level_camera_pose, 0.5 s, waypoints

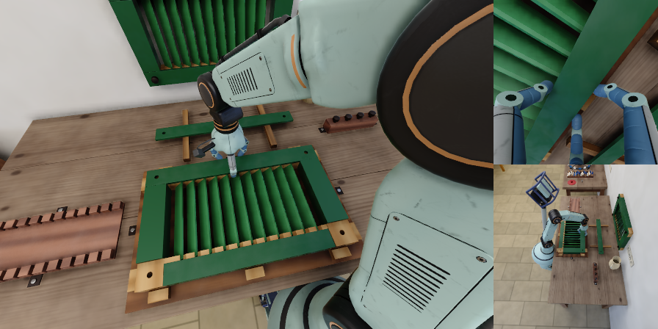R -50 469 328, 0 100 0, -19 0 98, 66, tips 0 -47 147, 32 21 146, -32 21 146. Base. Head -11 56. Camera 517, 0 83 56, 100 0 0
R488617332500600500481500598066t500500500i500500500m500500500 B500500500 E500500

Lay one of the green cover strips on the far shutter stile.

R488617332500600500481500598096t500491500i516507500m484507500
